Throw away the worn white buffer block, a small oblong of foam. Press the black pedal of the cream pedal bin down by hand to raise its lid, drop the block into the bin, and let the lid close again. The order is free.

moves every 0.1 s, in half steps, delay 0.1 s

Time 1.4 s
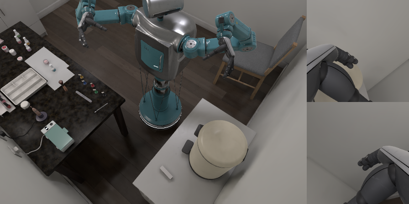C561 R429680440567521429426519436096t515488623i521606624m504606625e389724526 L567684396434538435426479564096t515512623i521394624m504394625e627713462

hold
L494506494500502494500
L487512484503508486500
L478522473504512478500
L473530463504516472500
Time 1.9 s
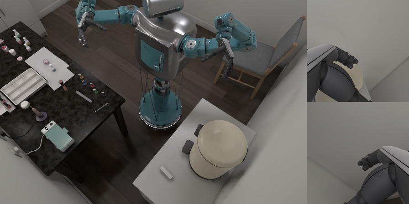C561 R429680440567521429426519436096t515488623i521606624m504606625e389724526 L565686394434543438427483566096t515512623i521394624m504394625e626713461

L468538459503518467500
L468540461503520467500
L469544463504518465500
L471546464504518465500
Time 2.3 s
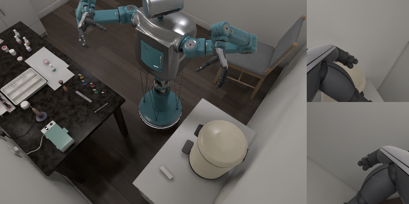C561 R429681440567521429426519436096t515488623i521606624m504606625e389724526 L559695387438559448434497575096t515512623i521394624m504394625e625711455

L472548466503520467500
L473552469503520467500
L473556469503518467500
L475556470502518467500
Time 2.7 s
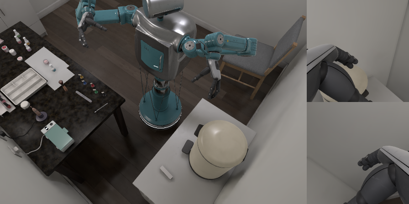C561 R429680440567521429426519436096t515488623i521606624m504606625e389724526 L553706380449575458446510583096t515512623i521394624m504394625e622710448

L476560472502520465500
L478564473504520465500
L479566475503518467500
L479568475503518467500
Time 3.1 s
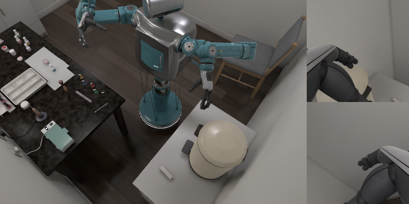C561 R429680440567521429426519436096t515488623i521606624m504606625e389724526 L549719374464587466462520590096t515512623i521394624m504394625e620709442

L480572478503520467500
L482576479503520467500
L483580481502520467500
L485582484502520467500
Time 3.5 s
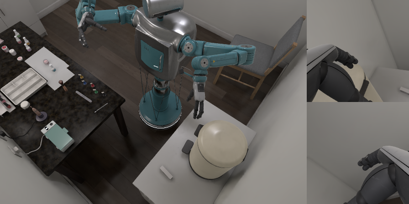C561 R429680440567521429426519436096t515488623i521606624m504606625e389724526 L546734370481594472480524595096t515512623i521394624m504394625e617710436

L484586486503520467500
L486588486503518467500
L490592488503518467500
L491594488502520467500
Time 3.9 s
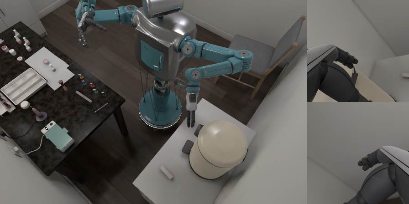C561 R429680440567521429426519436096t515488623i521606624m504606625e389724526 L543753367501597475500525597096t515512623i521394624m504394625e613713428

L493598491502520467500e480548461
L492602493502520467500
L493604495503520467500
L497608497503520467500
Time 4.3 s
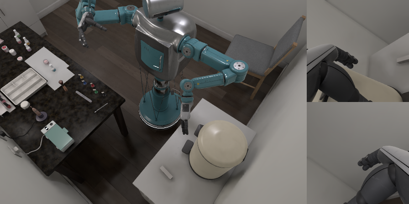C561 R429681440567521429426519436096t515488623i521606624m504606625e389724526 L542773365521595475520521596096t515512623i521394624m504394625e609724420

L501612498502520467500
L502614501502520467500
L501616503502520467500
L502616505502520467500
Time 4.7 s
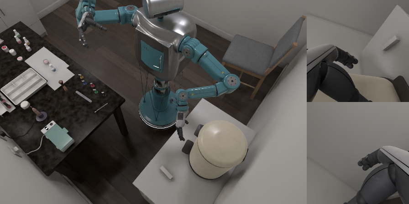C561 R429680440567521429426519436096t515488623i521606624m504606625e389724526 L543796365539588473537512592096t515512623i521394624m504394625e605749417

L504606506502518471500
L504590506502514477500
L503570503500512483500
L503550503500508487500
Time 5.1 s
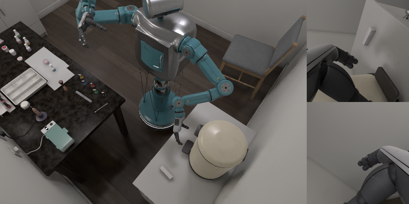C561 R429680440567521429426519436096t515488623i521606624m504606625e389724526 L544817365552579468549502587096t515512623i521394624m504394625e601763419

L501528503500504494500
L502512501501502498500
L500502500
hold
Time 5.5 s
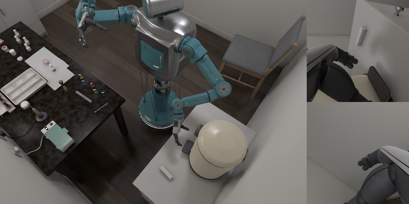C561 R429680440567521429426519436096t515488623i521606624m504606625e389724526 L545822366555577467552500586096t515512623i521394624m504394625e600767420

hold
L504516484
L508534467
L518552457
L526560456
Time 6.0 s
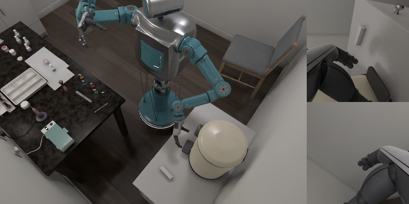C561 R429680440567521429426519436096t515488623i521606624m504606625e389724526 L546825362555577467552500586096t515512623i521394624m504394625e599768421

L529556466
L528544476
L520530486
L515520493
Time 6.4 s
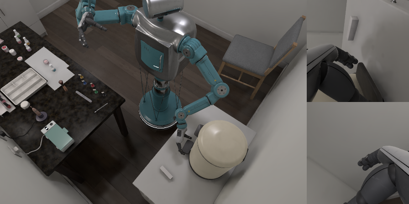C561 R429680440567521429426519436096t515488623i521606624m504606625e389724526 L551836355555577467552500586096t515512623i521394624m504394625e598771422

L508510496e501494498
hold
hold
hold
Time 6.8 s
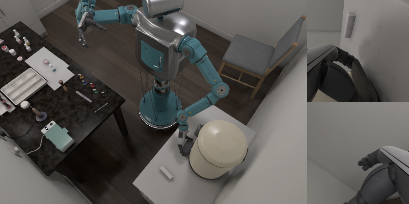C561 R429680440567521429426519436096t515488623i521606624m504606625e389724526 L553839354555577467552500586096t515512623i521393624m504394625e598771422

Li500502501
Lt500496501m500505500
Li500501500
Lm500505500
Lm500505500
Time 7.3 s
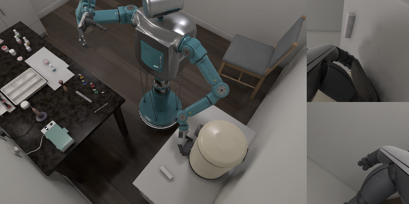C561 R429681440567521429426519436096t515488623i521606624m504606625e389724526 L553839354555577467552500586096t515509624i521394624m504398625e598771422

Lm500505500
Lt500491502i500510503m500502500
Lt500476503i499519504m500507501
Lt501461502i499527504m500512501
L497502501t501458500i499527503m500514500
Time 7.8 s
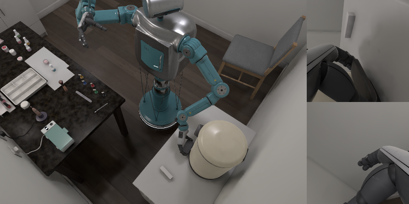C561 R429680440567521429426519436096t515488623i521606624m504606625e389724526 L553839354555577467552500586092t515506624i521398625m504400625e598771422

L492502504m500514500
L482502508500502500500t503459500m500514500
L472502518
L459500530
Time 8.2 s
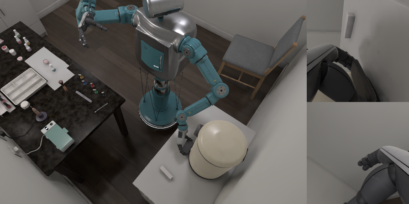C561 R429680440567521429426519436096t515488623i521606624m504606625e389724526 L552839355555576467552500586090t513505625i519400625m503400626e598772422

L453500536
L452500538
L454502539
L455502535500500500500
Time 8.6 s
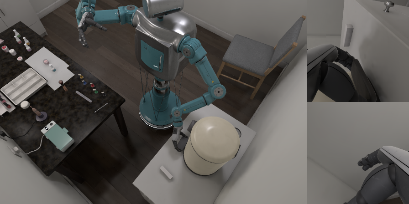C561 R429680440567521429426519436096t515488623i521606624m504606625e389724526 L544839361555577466552500585090t513505625i520400625m504400625e595776423

L461502532
L470502525
L479502518t506459500m500515500
L486502510
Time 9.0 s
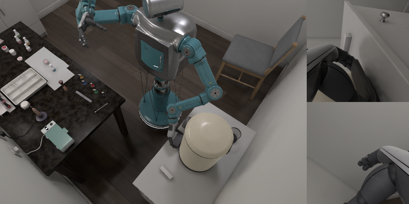C561 R429680440567521429426519436096t515488623i521606624m504606625e389724526 L537839366555576466552500585090t513505625i520400625m504400626e591780424

hold
hold
hold
L500500500
hold
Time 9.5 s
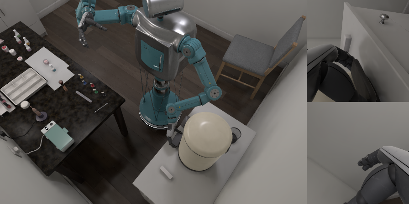C561 R429680440567521429426519436096t515488623i521606624m504606625e389724526 L536839367555577466552500585090t513505625i520400625m504400626e590781424

hold
hold
L500500500
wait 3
Lt505461500i500522502m500514500
Lt502481502i500511502m500507500
Lt499500500i500500501m500500501
Lt500501500i500499500m500499500
Lt500501500i500500501m500498500
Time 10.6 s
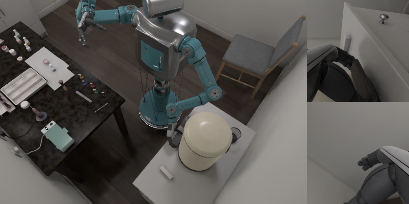C561 R429681440567521429426519436096t515488623i521606624m504606625e389724526 L536839367555577466552500585095t514507624i521396625m504399626e591781424

Lt501500500i500502501m500498500
Lt501500500i500501500m500496500
Lt501502500i500499500m500496500
Lt501503500
Li500499500
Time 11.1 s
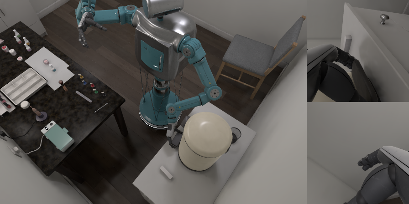C561 R429681440567521429426519436096t515488623i521606624m504606625e389724526 L536839367555577466552500585096t514512623i521395624m504395626e590781424

Lt502501500
L492490505t501500500m500499500
L478476513
L466456528501498498500
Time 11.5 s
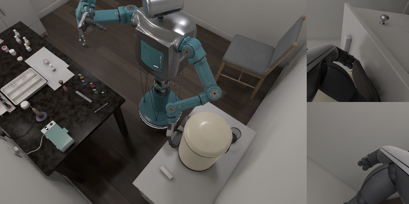C561 R429680440567521429426519436096t515488623i521606624m504606625e389724526 L535838368555577466552500585096t516513623i521394624m504394626e590781424

L462438546502494494500
L474434561507490488500
L494440568509484480500
L501446556510484478500
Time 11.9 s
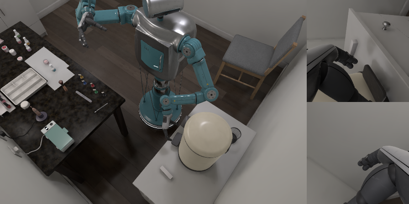C561 R429680440567521429426519436096t515488623i521606624m504606625e389724526 L530826378561574471548495588096t516512623i521394624m504394626e585784423

L491448531508492484500e451538516
L481448512508498490500e429584572
L488452509508498490500e406602606
L492446499509498488500e394574587
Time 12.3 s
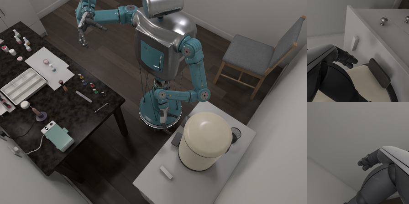C561 R429681440567521429426519436096t515488623i521606624m504606625e389724526 L527814384568570479543485589096t516512623i521394624m504394626e575793428

L480430480508504490500e382536542
L467420456506510494500e386506503
L464424440505516498500e404486476
L465432428501518503500e435472457
